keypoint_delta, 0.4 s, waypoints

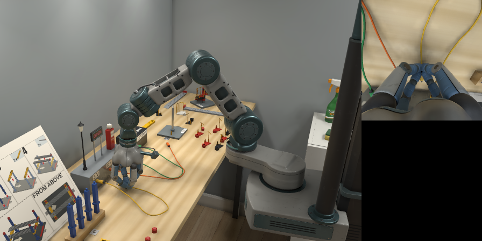R -172 752 1120, -4 100 1, -86 -3 -50, 3, tips 0 -9 159, 9 0 159, 0 14 156, -14 0 156. Base. Camera 780, 1 41 91, 100 -2 0

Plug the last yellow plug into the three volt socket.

R549413607455497511462493517t500528481i463500471m500470479r530500479 B500500500
